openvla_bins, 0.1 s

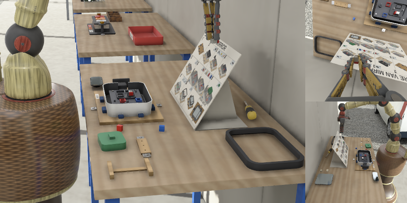R 214 -234 1713, 7 97 24, -41 -19 89, 15. Base. Camera 658, 1 -94 -33

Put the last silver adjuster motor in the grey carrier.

112 135 136 129 148 136 14 128 128 128
